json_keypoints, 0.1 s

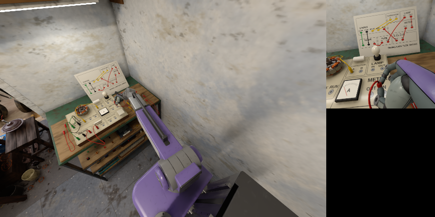R 782 -7 971, 14 67 -72, 93 -33 -13, 0, tips 16 38 104, 22 57 104, 7 33 70, -8 28 65, -17 30 56. Base. Head -42 50. Camera 14 119 1673, 48 -43 -76, -67 -74 0
{"arm": {"points": [765.7, -88.3, 1057.6, 773.1, -4.1, 971.9, 791.7, -10.7, 969.3], "thumb": [16.4, 38.0, 104.0], "index": [22.2, 57.5, 104.3], "middle": [6.8, 32.6, 69.8], "ring": [-8.0, 28.3, 64.7], "little": [-16.6, 30.5, 56.0]}, "base": [0.0, 0.0, 0.000], "head": [-0.734, 0.866]}

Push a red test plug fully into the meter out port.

{"arm": {"points": [764.8, -85.0, 1039.8, 771.5, 1.6, 956.4, 790.0, -5.1, 953.3], "thumb": [19.9, 51.2, 95.5], "index": [21.1, 45.7, 96.1], "middle": [6.7, 32.8, 69.7], "ring": [-8.1, 28.5, 63.1], "little": [-16.1, 30.5, 56.7]}, "base": [-0.1, -0.1, 0.000]}
